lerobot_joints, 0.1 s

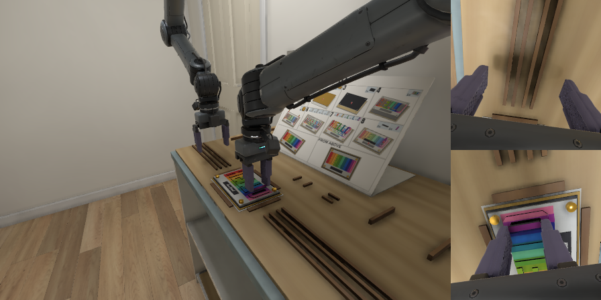R joints -12 32 -87 104 30 -69 -21, 7 -81 49, 0 -1 -100, -98 17 0, 40. L joints 15 51 -105 116 -7 -63 6, 44 187 72, 0 0 -100, 99 -17 0, 94. Torso joints 757. Base. Camera -324 -443 348, 51 77 -38, 81 -58 -8
{"right_j1.pos": -11.9, "right_j2.pos": 32.4, "right_j3.pos": -87.0, "right_j4.pos": 104.4, "right_j5.pos": 30.2, "right_j6.pos": -69.2, "right_j7.pos": -21.0, "right_grip.pos": 42, "left_j1.pos": 15.4, "left_j2.pos": 51.2, "left_j3.pos": -105.4, "left_j4.pos": 116.2, "left_j5.pos": -7.4, "left_j6.pos": -62.9, "left_j7.pos": 6.3, "left_grip.pos": 100, "t1.pos": 757.4, "forward.pos": 0.0, "left.pos": 0.0, "turn_left.pos": 0.0}

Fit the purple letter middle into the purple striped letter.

{"right_j1.pos": -13.3, "right_j2.pos": 32.1, "right_j3.pos": -84.9, "right_j4.pos": 103.5, "right_j5.pos": 28.2, "right_j6.pos": -68.0, "right_j7.pos": -20.4, "right_grip.pos": 32, "left_j1.pos": 15.4, "left_j2.pos": 51.3, "left_j3.pos": -105.4, "left_j4.pos": 116.2, "left_j5.pos": -7.3, "left_j6.pos": -62.9, "left_j7.pos": 6.3, "left_grip.pos": 100, "t1.pos": 757.4, "forward.pos": 0.0, "left.pos": 0.2, "turn_left.pos": 0.0}
